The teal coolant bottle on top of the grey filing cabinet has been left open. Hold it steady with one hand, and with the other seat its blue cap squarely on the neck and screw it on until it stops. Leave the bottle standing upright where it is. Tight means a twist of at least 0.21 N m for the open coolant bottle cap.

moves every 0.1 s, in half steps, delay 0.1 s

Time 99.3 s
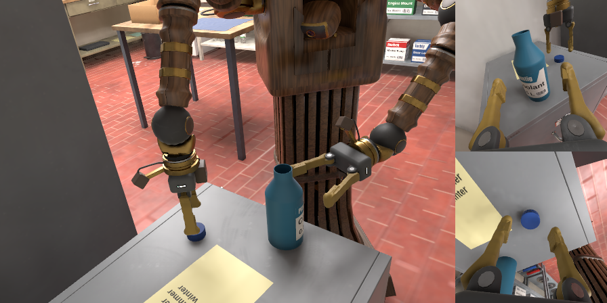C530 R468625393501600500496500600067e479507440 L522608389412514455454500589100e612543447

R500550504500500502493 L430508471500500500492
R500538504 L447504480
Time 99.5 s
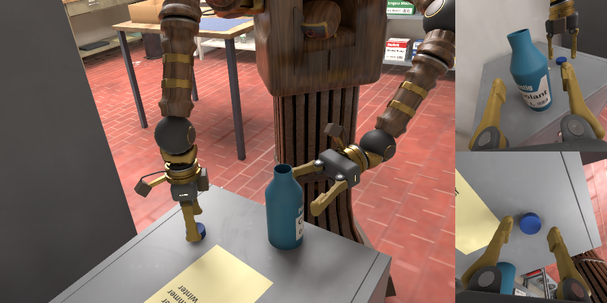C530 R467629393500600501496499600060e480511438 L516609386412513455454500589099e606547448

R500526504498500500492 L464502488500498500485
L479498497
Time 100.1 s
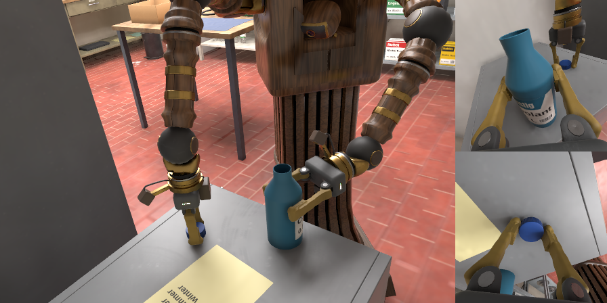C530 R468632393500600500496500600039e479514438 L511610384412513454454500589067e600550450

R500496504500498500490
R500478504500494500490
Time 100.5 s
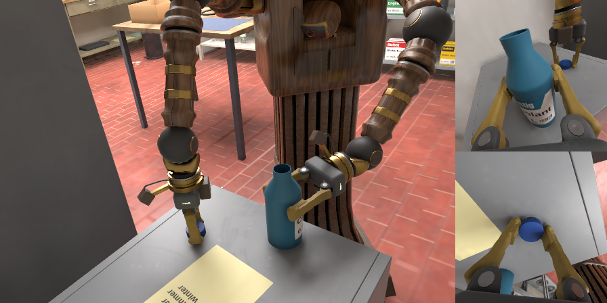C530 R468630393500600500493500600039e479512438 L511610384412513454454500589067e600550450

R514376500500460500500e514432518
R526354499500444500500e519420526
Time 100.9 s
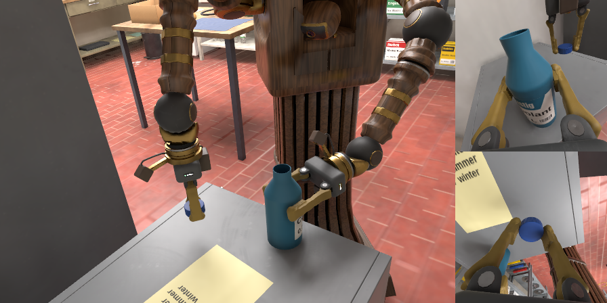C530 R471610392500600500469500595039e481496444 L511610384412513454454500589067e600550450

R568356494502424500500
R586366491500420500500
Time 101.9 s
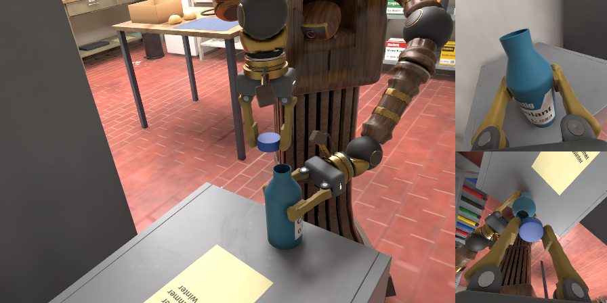C530 R512580386499600501405499533039e497481451 L511610384412513454454500589067e600550450

R518538500
R506530503
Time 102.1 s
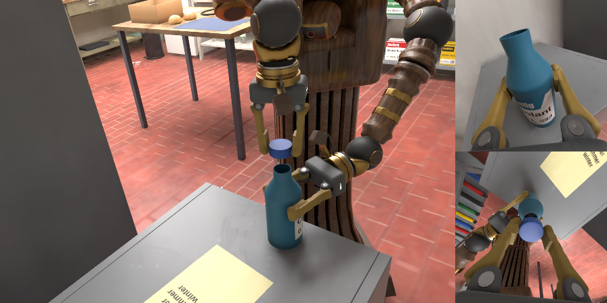C530 R515583385500600501404500529039e498483450 L511610384412513454454500589067e600550450

R500524504
R500518504
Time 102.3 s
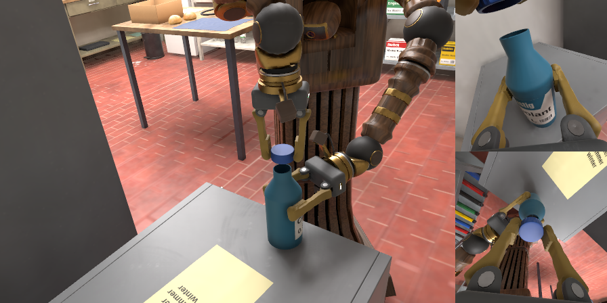C530 R515585385500600500404500529039e498484449 L511610384412513454454500589067e600550450

R499512504
R499506504
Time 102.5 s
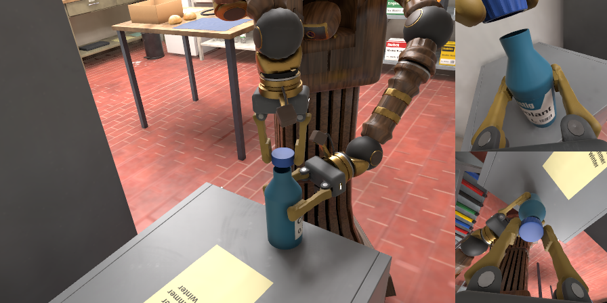C530 R515587385500600500404500529039e499485448 L511610384412513454454500589067e600550450

R499504504
hold
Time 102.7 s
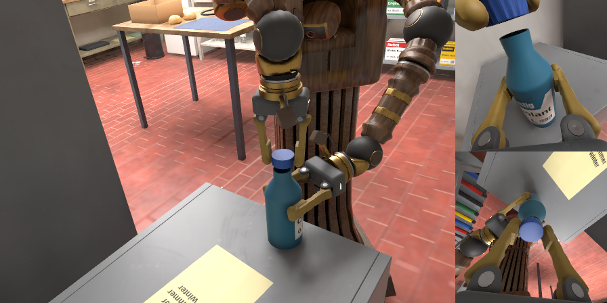C530 R515587385500600500404500529039e499485448 L511610384412513454454500589067e600550450

hold
hold
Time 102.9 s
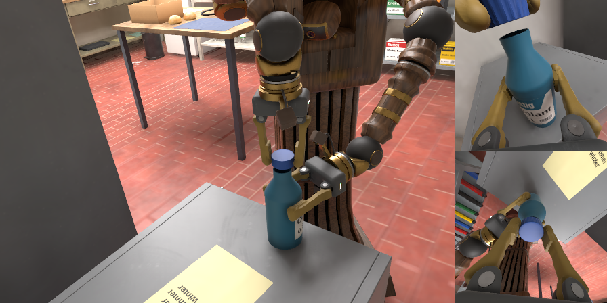C530 R515587385500600500404500529039e499485448 L511610384412513454454500589067e600550450

hold
R497502504
R497508504
R497512504
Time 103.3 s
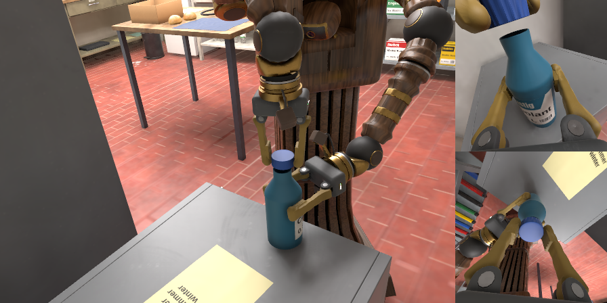C530 R515588385500600500404500529039e498486448 L511610384412513454454500589067e600550450

R496516502
R498516502
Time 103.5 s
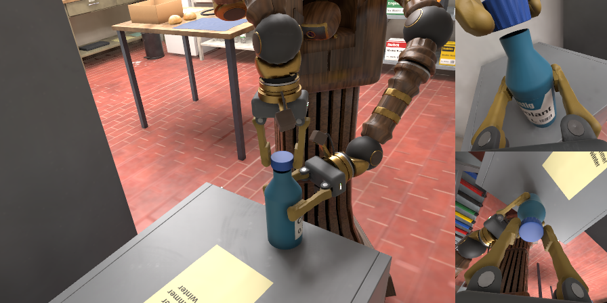C530 R514589385500600500404500529039e498486447 L511610384412513454454500589067e600550450

R498514502
hold
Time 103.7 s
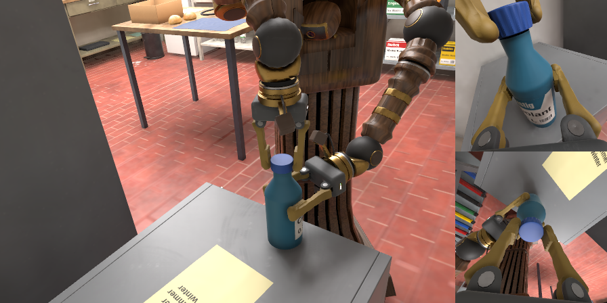C530 R514590385500600500404500529039e498487447 L511610384412513454454500589067e600550450

hold
hold
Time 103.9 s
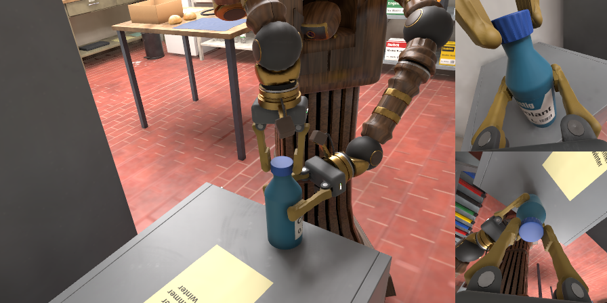C530 R514591385500600500404500529039e498487447 L511610384412513454454500589067e600550450

hold
R500506504
R500512504
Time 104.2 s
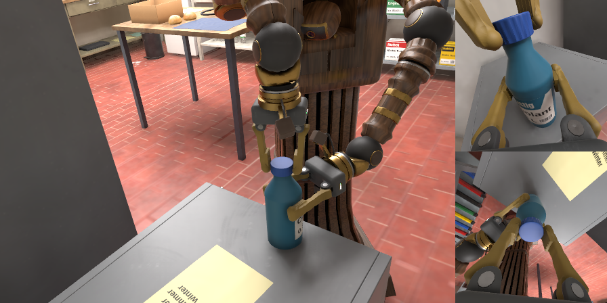C530 R514591385500600500404500529039e498488447 L511610384412514454454500589067e600550450

R500514504
R499512504500504500500
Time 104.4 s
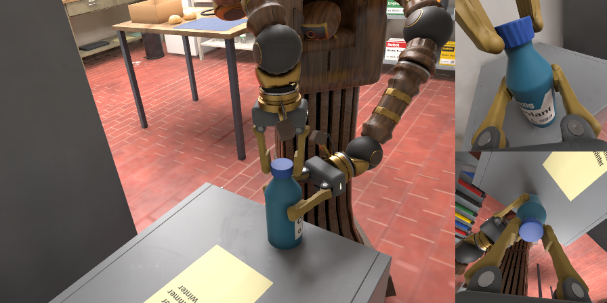C530 R514592385500600500404500529039e499488446 L511610384412514454454500589067e600550450

R499506504500524500500
R499502504500552500500
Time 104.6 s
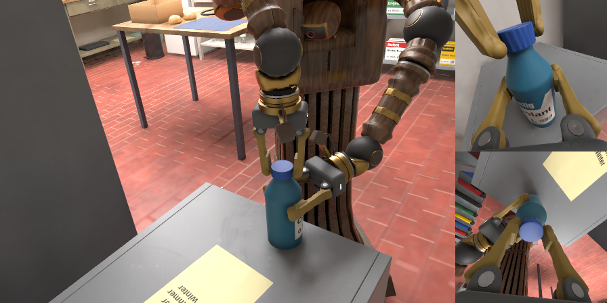C530 R514593385500600500405500531039e499489446 L511610384412513454454500589067e600550450

R499504504500586500500
R499504504500614500500
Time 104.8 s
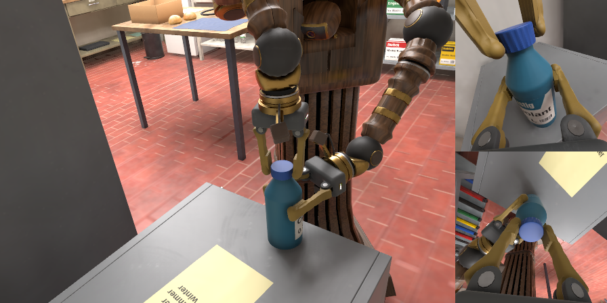C530 R514593385500600500412500548039e500488446 L511610384412513454454500589067e600550450

R499504504500630500500e557532485
R499504504500638500500
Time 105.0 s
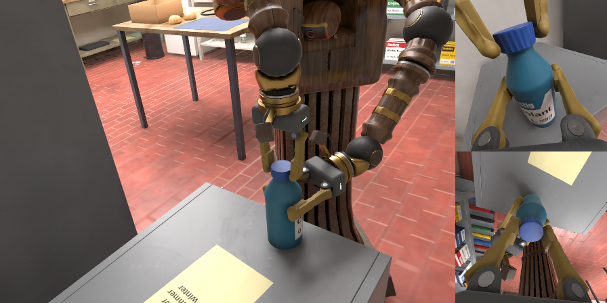C530 R514593385500600500433500574039e504488447 L511610384412514454454500589067e600550450

R499504504500640500500
R499504504500640502500
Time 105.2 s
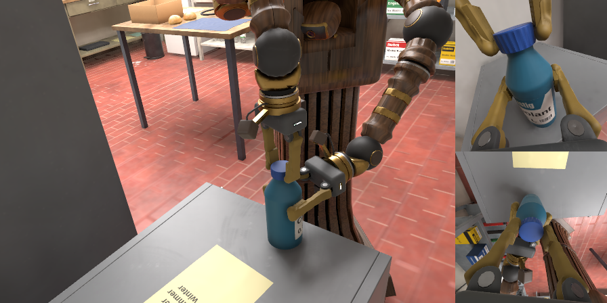C530 R514593385501600500456500590039e506488447 L511610384412514454454500589067e600550450

R499504504500640502500
R499504504500642500500
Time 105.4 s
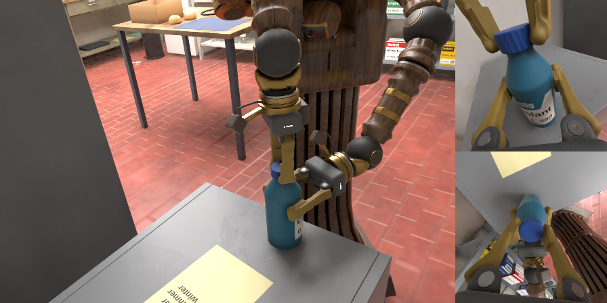C530 R514593385500600500501500600039e512488448 L511610384412513454454500589067e600550450

R499504504500642500500
R499504504500642500500e551550486
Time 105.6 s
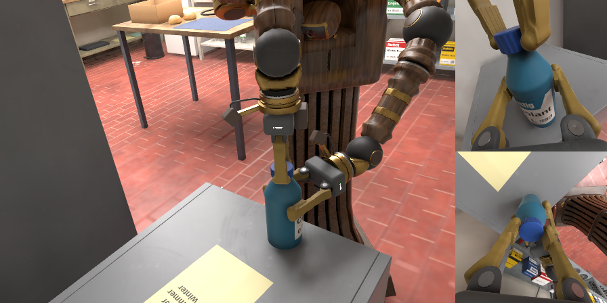C530 R514593385500600500538500592039e516489448 L511610384412514454454500589067e600550450

R499504504500642500500e542548485
R499504504500642500500e530546482
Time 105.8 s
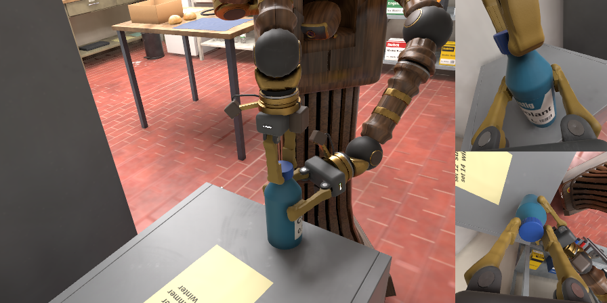C530 R514593385500600500570500572039e520490449 L511610384412513454454500589067e600550450

R499504506500642500500e514542480
R499504506500640500500e503538479
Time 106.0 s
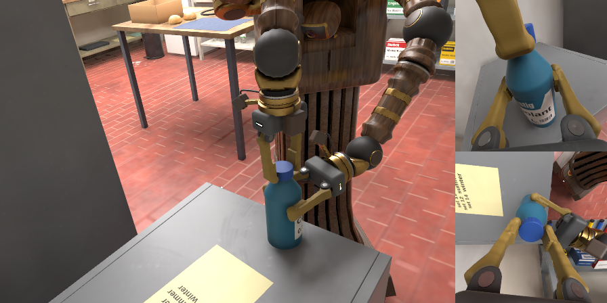C530 R514593385500600500587500549039e521490449 L511610384412513454454500589067e600550450

R499504506500640500500e499536480
R499504506502642500500e499536480
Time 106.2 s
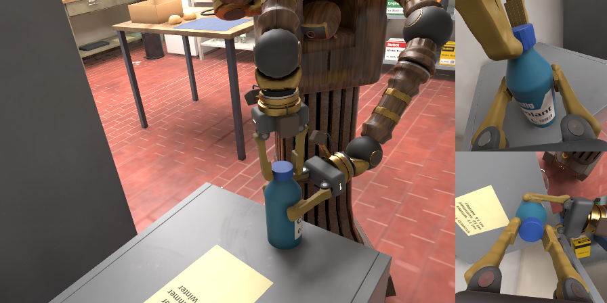C530 R514593385500600499600500505039e522491449 L511610384412513454454500589067e600550450

R501504506502642500500e497536478
R501504506500642500500e497536478
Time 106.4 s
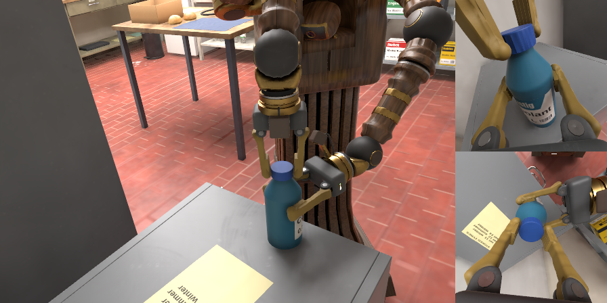C530 R514594385500600500595500467039e522491449 L511610384412513454454500589067e600550450

R501504506500642500500e495534478
R501504506500642500500e495536478
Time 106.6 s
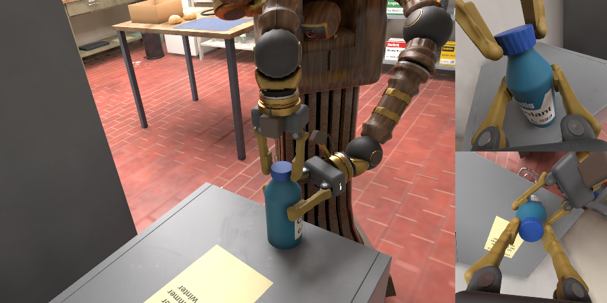C530 R514594385500600499576500435039e522491449 L511610384412513454454500589067e600550450

R501504506500642498500e497536478
R501504506500642498500e499538478
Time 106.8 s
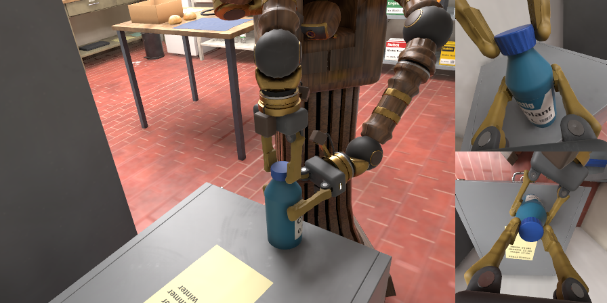C530 R514594385500600500546500411039e522491449 L511610384412513454454500589067e600550450

R501504506500642498500e497536478
R501504506500636500500e491534477
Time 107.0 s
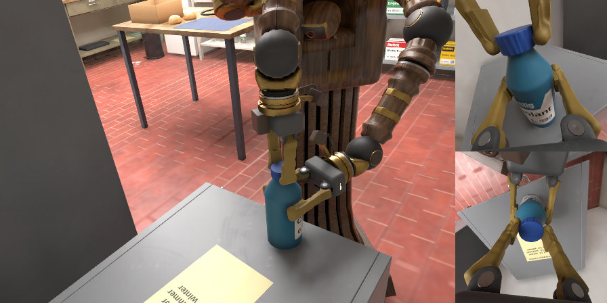C530 R514594385500600500511500401039e523491449 L511610384412514454454500589067e600550450

R500504504500614500500
R500502504500586498500
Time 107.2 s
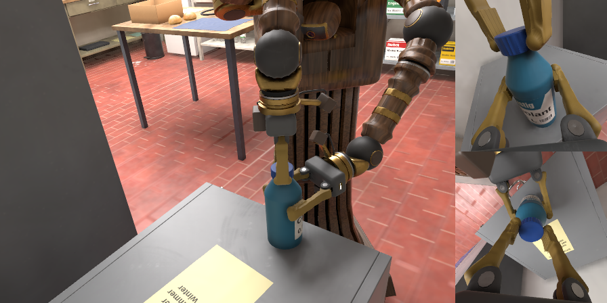C530 R514594385499600500477500403039e522491449 L511610384412514455455500589067e600550450

R500502504500554498500
hold
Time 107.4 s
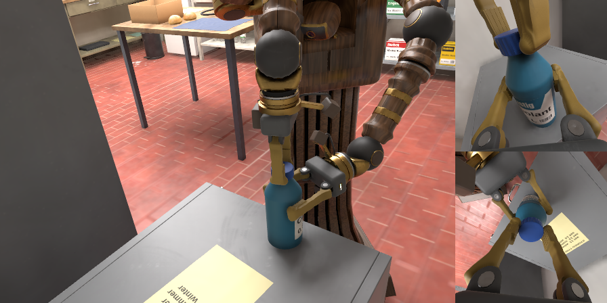C530 R514594385500600500462500408039e523491449 L511610384411514456456500590067e600550450

hold
hold
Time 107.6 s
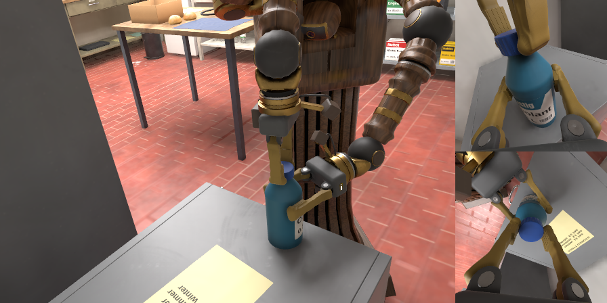C530 R514594385500600500459500409039e523491449 L511610384411513457456500590067e600550450

R500502502500510500500
hold
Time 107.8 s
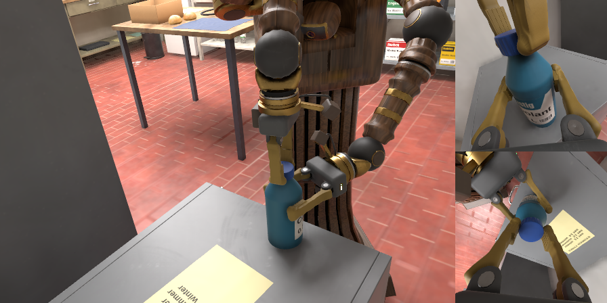C530 R514594385500600500458500409039e523491449 L511610384411513457456500590067e600550450

hold
hold
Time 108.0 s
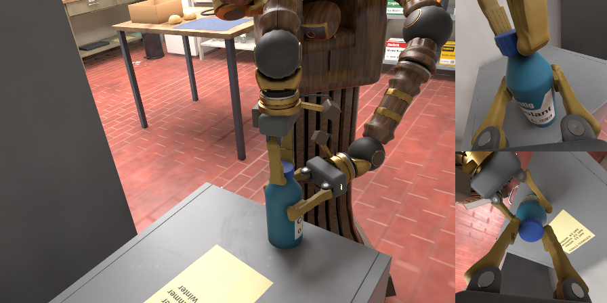C530 R514594385500600500458500409039e523491449 L511610384411513457456500590067e600550450

R500502502500506500527 L501496506500494500533
hold
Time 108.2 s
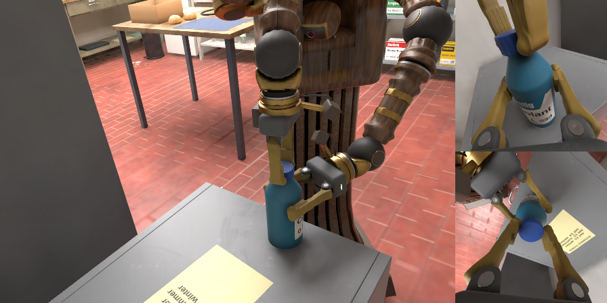C530 R514594385500600500458500409039e523491449 L511610384411513457456500590067e600550450

hold
hold
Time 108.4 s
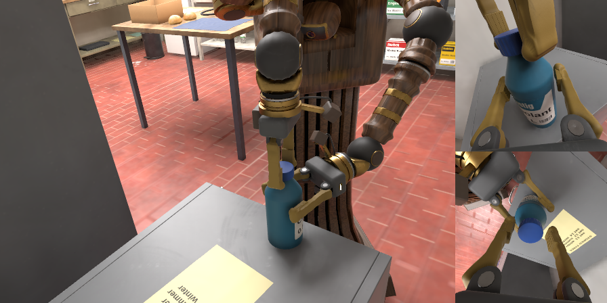C530 R514594385500600500456500410066e523492449 L511610384412514455455499589098e600550450

hold
hold
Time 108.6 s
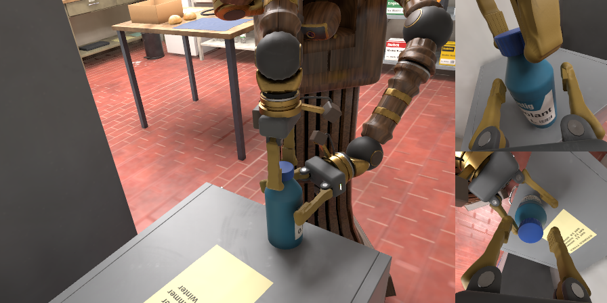C530 R514594385499600500456500410066e523492449 L511610384412514455454500589100e600550450

R499496504500502500509 L505496509
R499484504 L516494516
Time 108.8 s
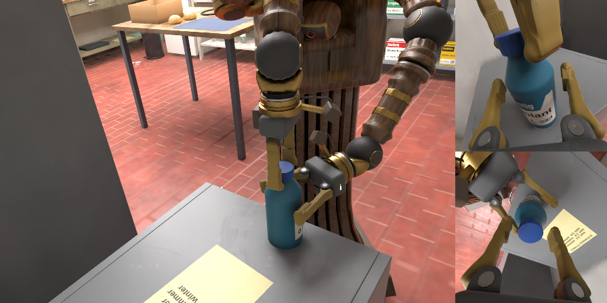C530 R514594385499600500455500411070e523492449 L511610384412514455454500589100e600550450

R499468504500500500520 L531492522
R500446504e479498495 L553488534
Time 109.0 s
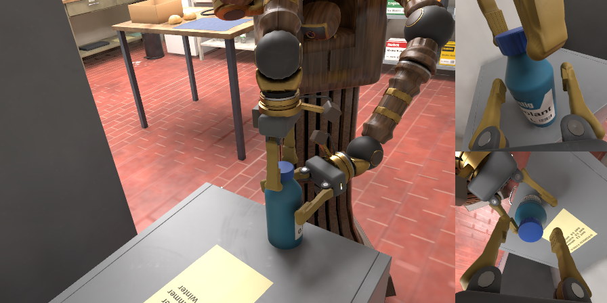C530 R514593385499600500455500411078e523492449 L512610384412514454454499589100e601550450

R501430506500500498515e476488499 L572486543e567480488
R500418504e476484501 L583482550e579476488
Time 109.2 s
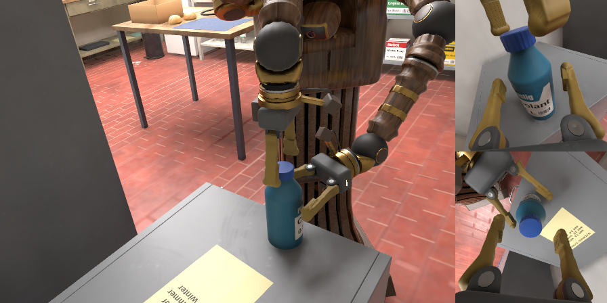C530 R514588385499600500455500411099e522488451 L517609387412514454454500589100e607546448

R499418506e486490502 L587484550
R500430504500500500500e492500497 L574484543
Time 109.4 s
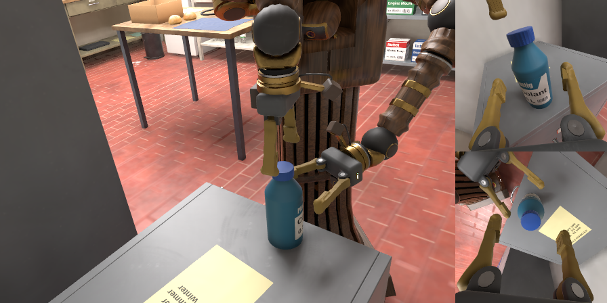C530 R514582385500600500455500411100e521484453 L524608390412514454454500589100e615543447

R500448504 L559488535
R500468504 L535490524
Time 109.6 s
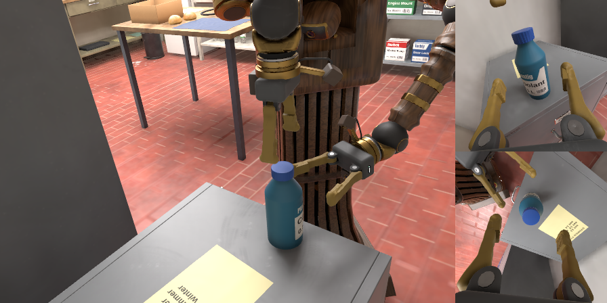C530 R514577385500600500455500411100e521482455 L529607393412514454454499589100e620540446

L518494516
hold
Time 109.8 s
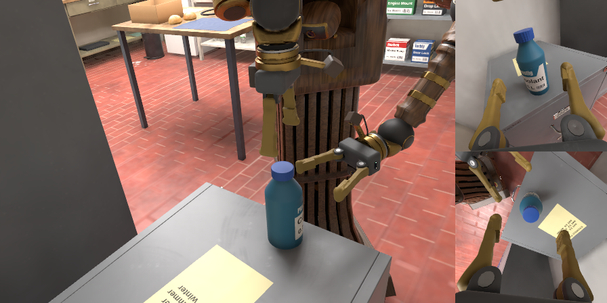C530 R514575385500600500455500411100e521481455 L532606394412514454454500589100e622539446

hold
hold
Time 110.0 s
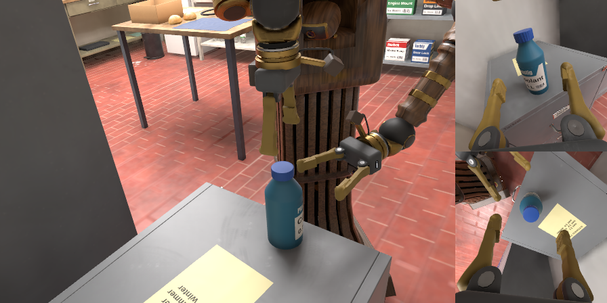C530 R514575385500600500455500411100e521481455 L532606394412514454454500589100e622539446

hold
hold
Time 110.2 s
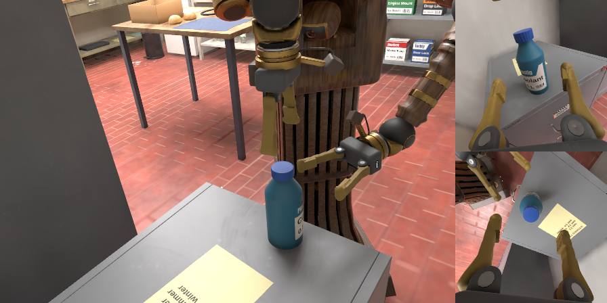C530 R514575385500600500455500411100e521481455 L532606394412514454454499589100e622539446

hold
hold
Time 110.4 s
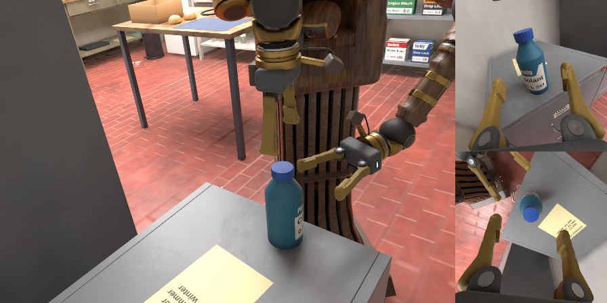C530 R514575385500600500455500411100e521481455 L532606394412514454454499589100e622539446

hold
hold
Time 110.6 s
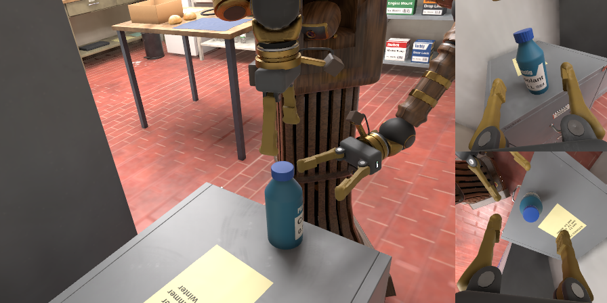C530 R514575385500600500455500411100e521481455 L532606394412514454454499589100e622539446

hold
hold
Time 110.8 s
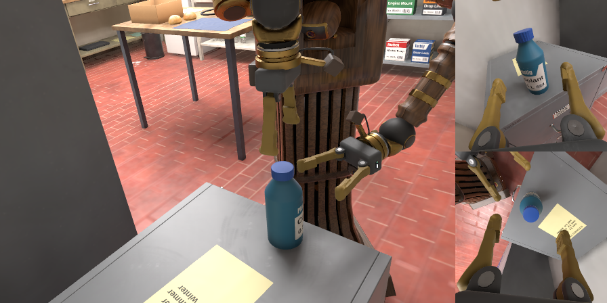C530 R514575385500600500455500411100e521481455 L532606394412514454454499589100e622539446

hold
hold
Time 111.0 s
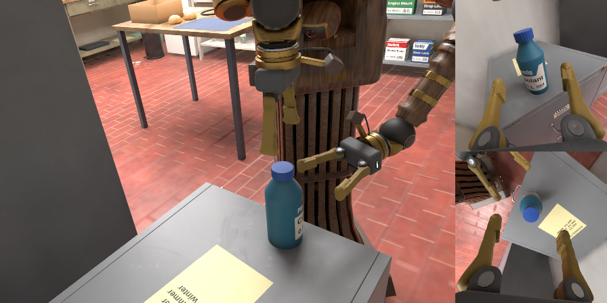C530 R514575385500600500455500411100e521481455 L532606394412514454454499589100e622539446

hold
hold
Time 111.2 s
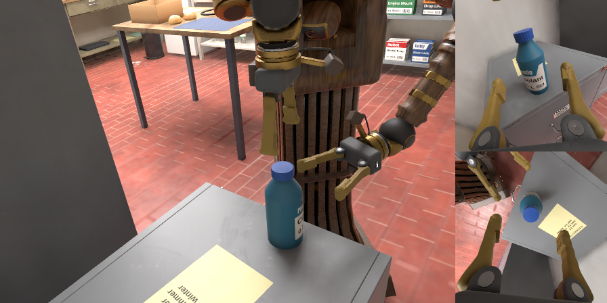C530 R514575385500600500455500411100e521481455 L532606394412514454454499589100e622539446

done
